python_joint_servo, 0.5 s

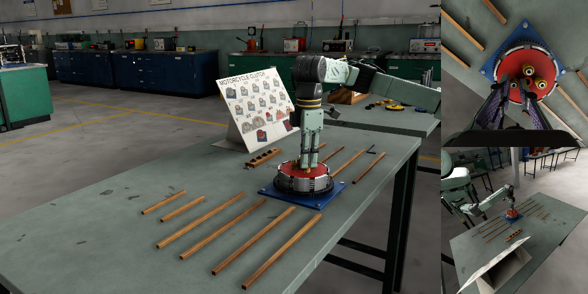R joints -23 106 -82 84 105 -99 50, 440 512 102, 0 0 -100, 86 -50 0, 18. Torso joints 607. Base. Camera -206 1265 468, 77 -55 -31, -59 -80 -4
arm.servo_j([-0.403, 1.852, -1.430, 1.474, 1.841, -1.731, 0.874])
arm.gripper.move(0.018)
torso.move(0.607)
base.move(0.000, 0.000, 0.000)

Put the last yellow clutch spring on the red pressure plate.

arm.servo_j([-0.402, 1.852, -1.428, 1.471, 1.843, -1.733, 0.871])
arm.gripper.move(0.033)
